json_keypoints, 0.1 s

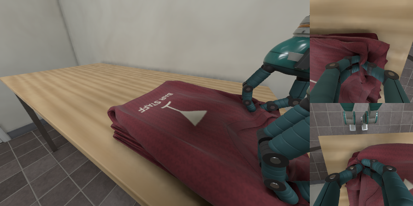R 317 -51 82, 0 9 -100, 1 100 9, 0, tips 0 -5 141, 12 8 144, -12 9 145. L 514 -43 81, -1 19 -98, -1 -98 -19, 1, tips 0 9 142, 12 -10 145, -12 -9 144. Base. Head 32 29. Camera 183 48 220, 75 46 -48, 52 -85 0
{"right": {"points": [316.7, -61.7, 201.2, 316.5, -60.5, 80.8, 316.7, -40.6, 82.7], "thumb": [0.0, -5.5, 141.2], "index": [11.5, 8.2, 144.4], "middle": [-11.5, 9.0, 145.0]}, "left": {"points": [516.0, -65.6, 199.2, 514.2, -53.3, 79.4, 514.6, -32.5, 83.4], "thumb": [0.0, 8.7, 142.2], "index": [11.5, -10.1, 144.8], "middle": [-11.5, -9.1, 144.3]}, "base": [0.0, 0.0, 0.000], "head": [0.551, 0.498]}

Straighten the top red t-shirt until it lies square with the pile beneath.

{"right": {"points": [317.2, -66.6, 201.1, 316.8, -65.6, 80.7, 317.0, -45.7, 82.5], "thumb": [0.0, 13.6, 129.6], "index": [11.5, -10.1, 135.1], "middle": [-11.5, -11.3, 134.7]}, "left": {"points": [516.4, -69.9, 199.3, 514.8, -57.2, 79.6, 515.1, -37.6, 83.4], "thumb": [0.0, -13.3, 129.1], "index": [11.5, 8.7, 136.1], "middle": [-11.5, 9.7, 135.2]}, "head": [0.550, 0.498]}
